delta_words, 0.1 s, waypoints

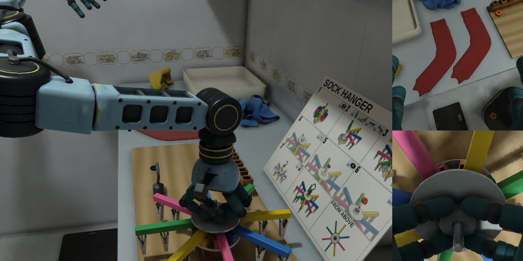R 35 452 591, 1 100 -1, -94 1 34, 5, tips 19 -10 108, 19 11 107, -19 11 107, -19 -11 107. L -329 135 1270, 68 73 -3, -14 9 -99, 112, tips 19 66 131, 19 -66 131, -19 -66 131, -19 66 131. Base. Camera 1339, 0 41 91, 100 0 0

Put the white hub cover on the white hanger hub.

R down 1 tipaway 0 open 28t500484501i500516501m500516501r500485501 L right 0 tipaway 0 B500500500
